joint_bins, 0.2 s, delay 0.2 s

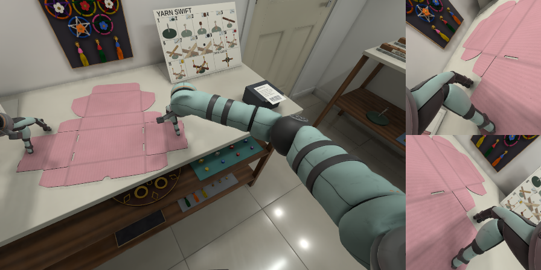R joints 70 35 -58 70 63 -73 68, 659 -124 794, -5 -1 -100, 100 8 -5, 81, tips 13 -10 103, 18 89 104, 3 90 105. L joints 69 35 -29 32 81 -62 -6, 717 316 793, -4 1 -100, -94 33 4, 81, tips 13 10 103, 18 -89 104, 3 -89 104. Torso joints 196. Base. Head -20 39. Camera 166 -29 1313, 60 -27 -76, -34 -94 6

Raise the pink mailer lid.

126 129 128 132 129 126 130 255 128 128 128 128 128 128 128 128 128 119 135 127 150 127 122 142 255 128 128 128 128 128 128 128 128 128 128 128 128 128 128 128
